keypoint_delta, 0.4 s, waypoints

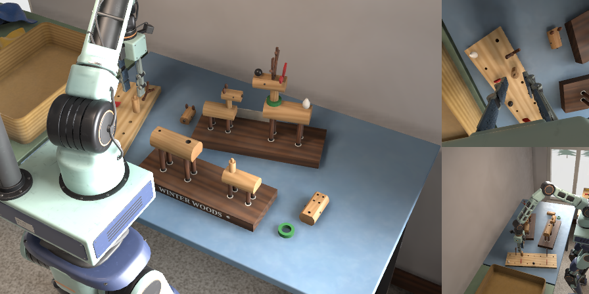R -286 1093 1453, 0 100 -1, 86 0 -50, 42. Base. Camera 1208, -1 68 73, 100 2 0

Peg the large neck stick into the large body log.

R500554500499500501499500501 B500500500
